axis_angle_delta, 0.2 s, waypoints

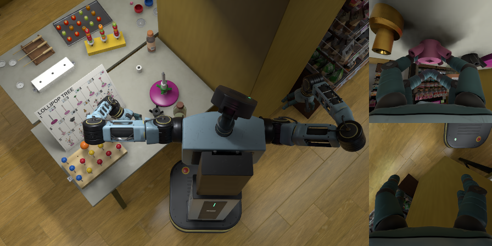R 276 -385 243, 0 0 -100, 0 100 0, 112, tips 19 -66 131, 19 66 131, -19 66 131, -19 -66 131. L 229 373 41, -21 -65 -73, 95 -31 0, 34, tips 19 24 130, 19 -27 131, -19 -5 125, -19 5 124. Base. Camera -493 187 1897, 37 -2 -93, 1 -100 3

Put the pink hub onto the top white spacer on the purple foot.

right position: 0.0 0.0 0.0; rotation: 0.73 0.68 -0.06 0.1
left position: 0.6 -0.3 4.2; gripper: 2.0; thumb: 0.0 -3.4 -1.6; index: 0.0 5.0 -3.1; middle: 0.0 2.6 -1.9; ring: 0.0 -2.5 -1.9
